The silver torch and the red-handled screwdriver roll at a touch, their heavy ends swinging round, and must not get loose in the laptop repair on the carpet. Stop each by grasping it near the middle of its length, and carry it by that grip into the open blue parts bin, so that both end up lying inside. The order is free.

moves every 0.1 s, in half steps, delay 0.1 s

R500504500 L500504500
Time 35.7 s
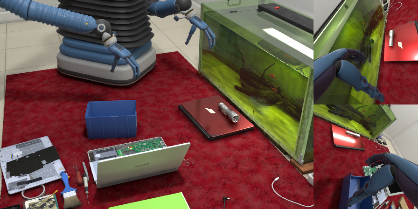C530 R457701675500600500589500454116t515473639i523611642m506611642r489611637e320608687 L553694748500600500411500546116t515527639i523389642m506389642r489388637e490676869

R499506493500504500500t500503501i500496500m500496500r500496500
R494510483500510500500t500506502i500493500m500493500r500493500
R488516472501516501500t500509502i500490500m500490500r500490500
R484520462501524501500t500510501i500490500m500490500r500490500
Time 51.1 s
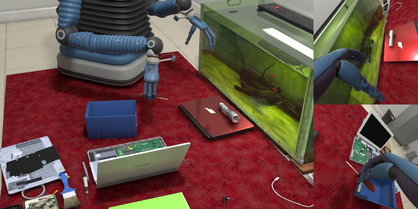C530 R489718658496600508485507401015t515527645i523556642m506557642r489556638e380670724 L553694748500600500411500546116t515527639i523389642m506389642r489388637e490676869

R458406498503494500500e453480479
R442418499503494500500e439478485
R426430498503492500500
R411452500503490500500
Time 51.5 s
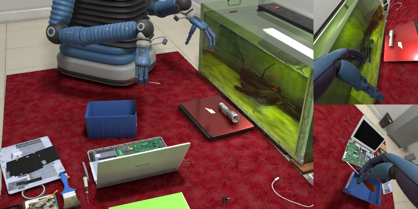C530 R477699658496600509490508401015t515527645i523556642m506557642r489556638e367665721 L553694748500600500411500546116t515527639i523389642m506389642r489388637e490676869

R401468498504490501500
R395480498504488501500t500512499e393454513
R395488498503488500500e390448515
R400512500501490501500e396448527
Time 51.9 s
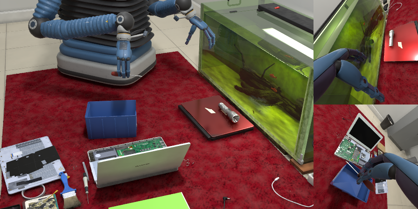C530 R455693658495599511498510401015t515527644i523556642m506557642r489556638e345655724 L553694748500600500411500546116t515527639i523389642m506389642r489388637e490676869

R405540500501490501500
R428568499503492500500
R450590499
R470594499501498501500e483496526
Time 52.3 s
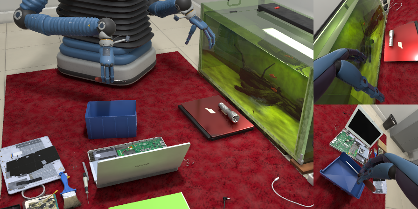C530 R439705658495599512504512401015t515527644i523557642m506557642r489556638e331649732 L553694748500600500411500546116t515527639i523389642m506389642r489388637e490676870

R484586499e495502517
R494574500e503506514
R497562500
R500548500
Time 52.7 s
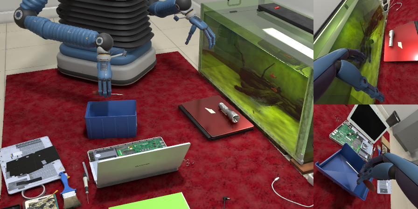C530 R437720658494599512504512401015t515527644i523557642m506557642r489556638e331650734 L553694747500600500411500546116t515527639i523389642m506389642r489388637e490676869

R500536500
R501520499
hold
hold
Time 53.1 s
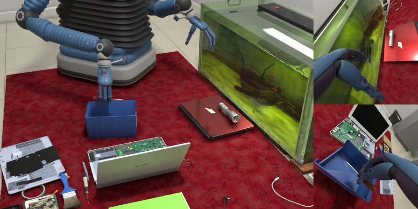C530 R437725658494599512504512401015t515527644i523557642m506557642r489556638e333651735 L553694748500600500411500546116t515527639i523389642m506389642r489388637e490676869

R499504499
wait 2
R499518501500494500500
R499536501500488500500
R499558501500486500500
